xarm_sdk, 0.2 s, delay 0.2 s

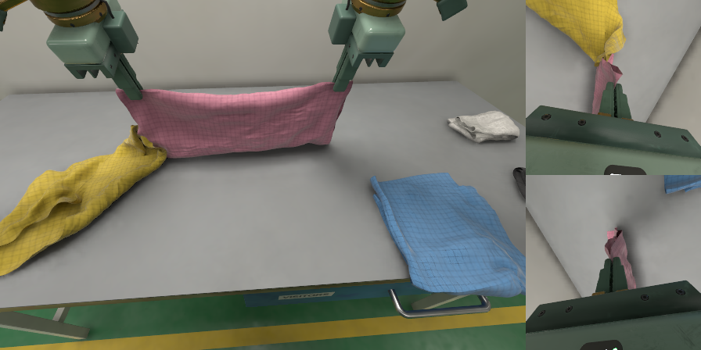R 641 -135 318, 29 4 -96, -95 -5 -29, 2. L 617 218 315, 31 2 -95, 95 6 31, 2. Base. Head 0 48. Camera 268 0 488, 67 0 -74, 0 -100 0
right.set_servo_cartesian([640.9, -135.1, 317.6, -162.9, 1.1, -86.4])
right.set_gripper_position(16)
left.set_servo_cartesian([616.8, 218.3, 314.9, 161.8, -0.1, 93.5])
left.set_gripper_position(15)
base.move(0.0, 0.0, 0.0)
head.move(0.1, 48.0)

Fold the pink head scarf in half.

right.set_servo_cartesian([612.2, -138.6, 292.5, -163.5, 1.3, -86.4])
right.set_gripper_position(0)
left.set_servo_cartesian([589.2, 214.8, 290.9, 162.7, 0.2, 93.4])
left.set_gripper_position(0)
base.move(0.0, 0.1, 0.0)
